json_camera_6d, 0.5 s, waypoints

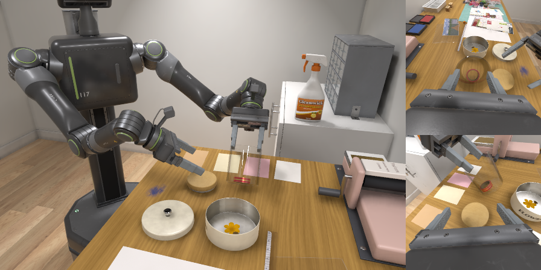R -23 71 802, 79 45 41, 22 42 -88, 110. L 125 31 808, -19 85 -48, -97 -9 21, 63. Camera 498, 0 -90 -43
{"right": {"position": [-0.023, 0.071, 0.802], "rotation": [0.573, -0.787, -0.231, 0.219, 0.419, -0.881], "gripper": 0.110}, "left": {"position": [0.125, 0.031, 0.808], "rotation": [-0.137, -0.511, -0.849, -0.972, -0.094, 0.213], "gripper": 0.063}}

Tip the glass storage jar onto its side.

{"right": {"position": [-0.018, 0.084, 0.810], "rotation": [0.580, -0.784, -0.222, 0.220, 0.413, -0.884], "gripper": 0.110}, "left": {"position": [0.127, 0.068, 0.823], "rotation": [-0.085, -0.744, -0.663, -0.964, -0.105, 0.242], "gripper": 0.103}}
